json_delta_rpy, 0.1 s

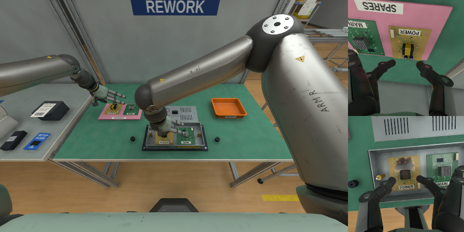R 479 55 88, 34 -4 -94, -1 -100 4, 44, tips 0 -31 145, 23 100 131, 0 30 147, -23 102 129. L 704 417 84, 35 -5 -94, 1 100 -5, 44, tips 0 32 145, 23 -100 132, 0 -30 146, -23 -99 133. Base. Head 0 48. Camera 134 3 580, 67 0 -75, 0 -100 0

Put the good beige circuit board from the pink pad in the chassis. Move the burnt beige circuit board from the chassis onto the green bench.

{"right": {"position": {"x": 0.5, "y": 0.0, "z": -3.8}}, "left": {"position": {"x": 0.2, "y": 0.1, "z": -4.4}}}
